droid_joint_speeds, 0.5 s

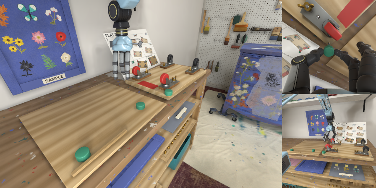R joints 35 50 18 82 -14 51 -128, 776 -283 85, 1 2 -100, -40 91 1, 30, tips 0 -28 175, 30 94 176, 0 25 177, -30 95 176. Torso joints 497. Base. Camera 357 304 321, 42 -77 -48, -89 -46 -4

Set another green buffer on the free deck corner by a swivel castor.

[0.01, 0.00, 0.00, 0.02, -0.01, -0.03, -0.01, 0.90, 0.000, 0.000, 0.000, 0.000, 0.000, 0.000, 0.000, 0.000, 0.000, 0.000, 0.000, 0.000, 0.000, 0.000, 0.000, 0.000]
